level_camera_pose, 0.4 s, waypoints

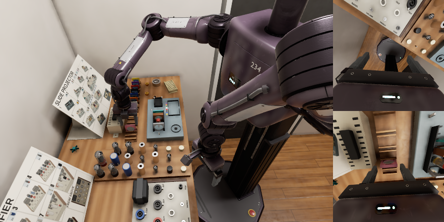R -227 781 665, 0 100 0, 100 0 4, 66. L 108 667 342, 0 100 0, -47 0 88, 110. Base. Camera 864, -3 73 69, 100 4 0
R443695416500600500600500504066 L527667336500600500453500588110 B500500500

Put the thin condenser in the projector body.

R443703416
